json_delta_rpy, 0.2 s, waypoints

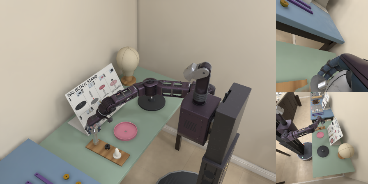R 544 250 131, 0 0 -100, 67 74 0, 36, tips 13 15 104, 19 63 105, 3 64 106, -10 57 102, -23 66 92. Base. Camera -241 983 1288, 42 -64 -64, -83 -55 0

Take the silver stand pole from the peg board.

{"arm": {"position": {"x": -7.8, "y": -19.5, "z": 31.4}, "rotation": {"roll": 0.0, "pitch": 0.0, "yaw": -3.0}, "grip": 0.27, "thumb": {"thumb_x": 2.1, "thumb_y": 28.8, "thumb_z": -9.0}, "index": {"index_x": -1.3, "index_y": -18.8, "index_z": -5.0}, "middle": {"middle_x": 0.5, "middle_y": -11.0, "middle_z": -2.7}, "ring": {"ring_x": 0.1, "ring_y": -0.3, "ring_z": -0.1}, "little": {"little_x": 0.1, "little_y": -0.2, "little_z": 0.0}}, "base": {"forward": -0.1, "left": -0.1, "turn_left": 0.0}}
